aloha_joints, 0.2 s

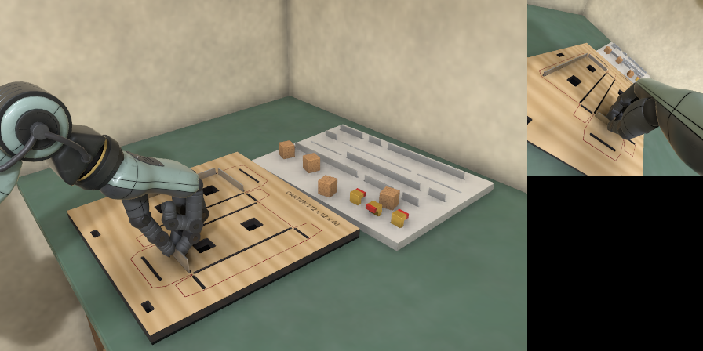R joints 6 -5 125 -4 -80 2, 532 -42 42, 4 -4 -100, 99 -15 5, 0, tips 19 48 148, 30 65 150, 8 64 149, -13 52 68. Torso joints 623. Base. Camera 239 -534 447, 61 63 -48, 70 -71 -5
[0.100, -0.082, 2.173, -0.066, -1.396, 0.033, 0.00, 0.019, 0.048, 0.148, 0.030, 0.065, 0.150, 0.008, 0.064, 0.149, -0.013, 0.052, 0.068, 0.623, 0.000, 0.000, 0.000]

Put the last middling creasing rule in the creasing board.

[0.100, -0.083, 2.173, -0.066, -1.395, 0.033, 0.00, 0.021, 0.063, 0.143, 0.029, 0.058, 0.147, 0.007, 0.057, 0.146, -0.013, 0.052, 0.068, 0.623, 0.000, 0.000, 0.000]
